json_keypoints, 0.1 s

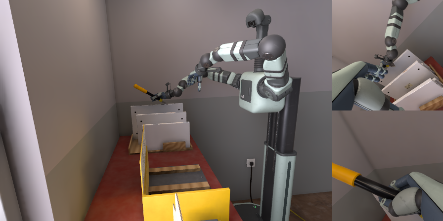R 707 -326 345, 91 30 -27, 30 -95 -6, 0, tips 13 39 102, 18 44 104, 4 41 102, -9 38 100. L 440 26 456, 10 -27 -96, -28 91 -29, 81, tips 13 10 103, 18 -89 104, 3 -90 105, -11 -90 102. Base. Camera 649 1121 576, -3 -97 -22, -100 4 -4
{"right": {"points": [597.7, -362.4, 377.5, 704.3, -316.3, 345.9, 710.3, -335.3, 344.7], "thumb": [13.2, 39.1, 101.8], "index": [17.8, 43.9, 103.8], "middle": [4.1, 41.0, 102.0], "ring": [-9.3, 38.2, 99.7]}, "left": {"points": [428.5, 58.9, 570.6, 426.1, 72.0, 441.2, 454.6, -19.9, 470.5], "thumb": [12.6, 10.3, 103.3], "index": [17.7, -89.0, 104.3], "middle": [3.4, -89.5, 105.3], "ring": [-10.5, -90.1, 102.1]}, "base": [0.0, 0.0, 0.000]}

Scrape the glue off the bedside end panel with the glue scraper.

{"right": {"points": [593.5, -311.8, 363.6, 700.2, -265.8, 331.9, 706.2, -284.8, 330.7], "thumb": [20.0, 58.6, 91.3], "index": [15.8, 21.4, 91.0], "middle": [3.9, 38.2, 100.3], "ring": [-9.3, 38.1, 99.7]}, "left": {"points": [429.2, 60.7, 570.2, 426.7, 73.6, 440.8, 455.3, -18.2, 470.2]}, "base": [-0.1, 0.0, 0.000]}
